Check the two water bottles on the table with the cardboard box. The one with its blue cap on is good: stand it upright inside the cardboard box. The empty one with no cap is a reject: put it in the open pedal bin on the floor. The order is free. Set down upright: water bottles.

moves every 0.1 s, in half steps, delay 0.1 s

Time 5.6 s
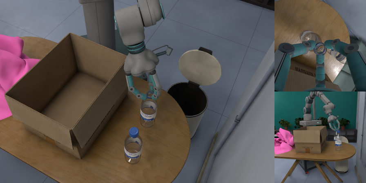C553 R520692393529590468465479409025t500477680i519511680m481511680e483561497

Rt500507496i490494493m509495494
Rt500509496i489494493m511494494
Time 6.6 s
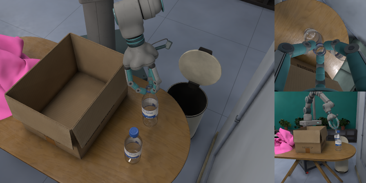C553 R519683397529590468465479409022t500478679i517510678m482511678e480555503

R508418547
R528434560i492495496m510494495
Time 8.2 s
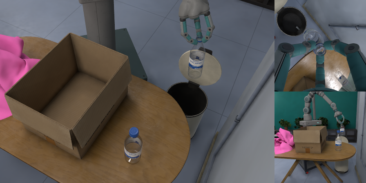C553 R575678457535590473485477404022t500478679i517510678m482510679e493545533

R563560557501492497500
R552574547t500508496i493495497m510493494
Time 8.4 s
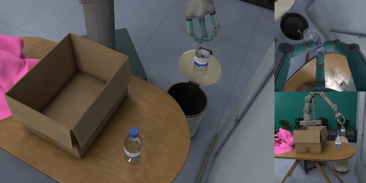C553 R581682461536590475488478403022t500478679i517510678m482510679e495547533

R535584532500498500500
R523588520499498498500
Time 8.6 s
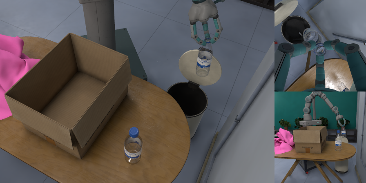C553 R586691466536590475489478403022t500478679i517510678m482510679e501551533

R511586510
R503580505
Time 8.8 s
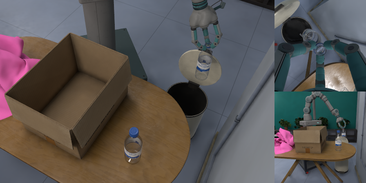C553 R588701468536590475489477403022t500478679i517510679m482510678e505557532

R499576498
R498582496
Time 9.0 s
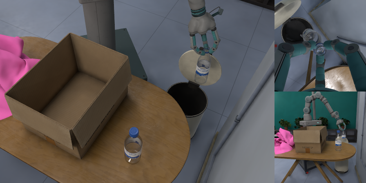C553 R589712469536590475489477403022t500478679i517510679m482510678e507568531

R498584496
R496572495
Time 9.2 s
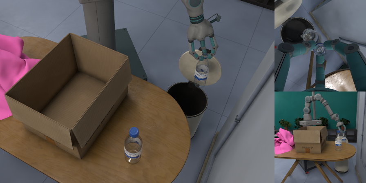C553 R589721469536590475489478403022t500478679i517510679m482510678e507576530

R496552495
R497528495
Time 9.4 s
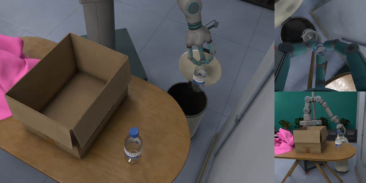C553 R589726469537590475489478403022t500478679i517510679m482510678e507580530

hold
R499498498
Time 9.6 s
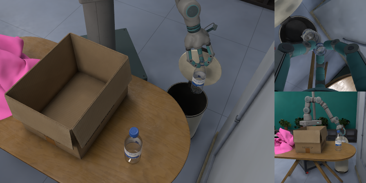C553 R589729468537590475489477403022t500478679i517510679m482510678e507584530

hold
hold
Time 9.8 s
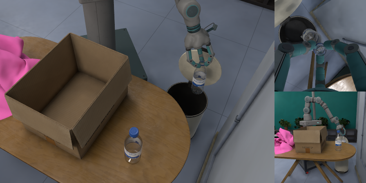C553 R588729468537590475489477403022t500478679i517510679m482510678e506584530

hold
hold
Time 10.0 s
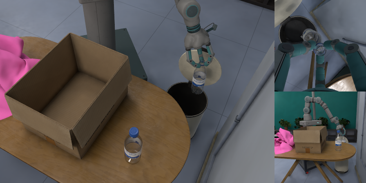C553 R588729468537590475489477403022t500478679i517509679m482510678e506584530

R496526502503492503500
R493554503505486506500
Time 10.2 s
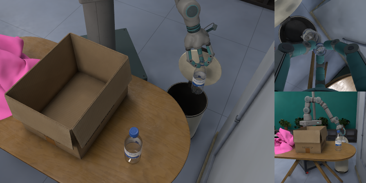C553 R589730468537590477492478403022t500478679i517509679m482510678e509584528

R487574506506482508500e546522457
R492574506505480506500
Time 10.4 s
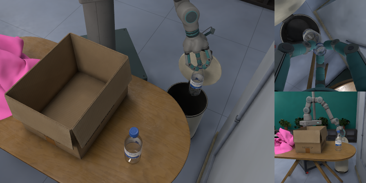C553 R587738469535592481499480402022t500478679i517509679m482510678e514586524

R488582508507480506500
R489588505507482506500
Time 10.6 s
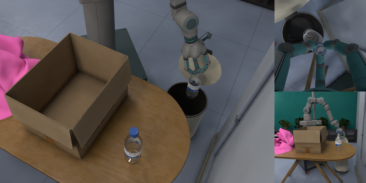C553 R587745470534593484505482402022t500478679i517509679m482510678e516588521

R491596504504486505500
R495600503503490503500
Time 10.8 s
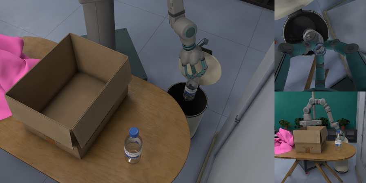C553 R585755471533594489511484402022t500478679i517509679m482510678e521593516

R496604502
R498606501
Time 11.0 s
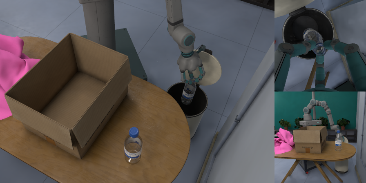C553 R585770471532594491515486402022t500478679i517509679m482510678e525608512

R500606500e498608505
R499604498e494610505
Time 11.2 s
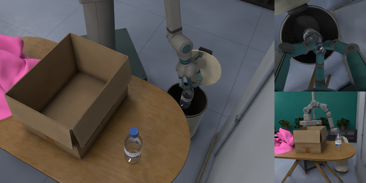C553 R585782472532594492515486402022t500478679i517509679m482510678e525619512

R499600498e494604505
R501592497e494598505
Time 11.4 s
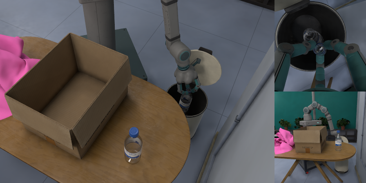C553 R584790472532594492515486402022t500478679i517509679m482510678e525625512

R501588497
R501584497
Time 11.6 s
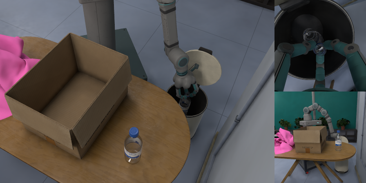C553 R584803472532594492515486402022t500478679i517509679m482510678e524641512

R502582499e477594506
R504576498e468592508
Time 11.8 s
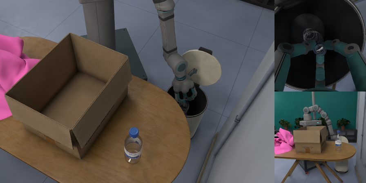C553 R584810472532594492515486402022t500478679i517509679m482510678e524646512

R501572497e472586506
R503566497e478578504
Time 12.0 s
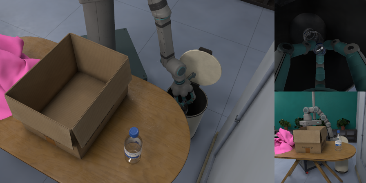C553 R584819472532594491515486402022t500478679i517509679m482510678e521656513

R503560497e479572503
R503550497e482562504
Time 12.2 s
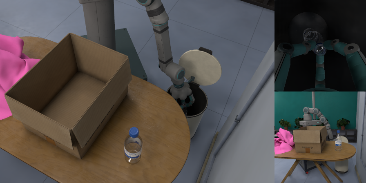C553 R584828472532594491515486402022t500478679i517509679m482510678e519668513

R503542497
R505532497
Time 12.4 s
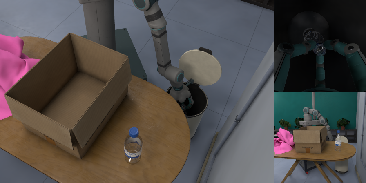C553 R584831472532594491515486402022t500478679i517509679m482510678e518671513

R504524498e480536500
R501514497e480526500
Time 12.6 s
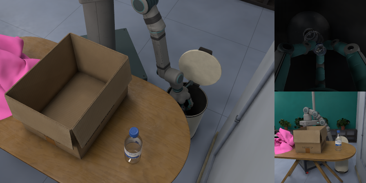C553 R585835472532594491515486402022t500478679i517509679m482510678e517675513

hold
hold
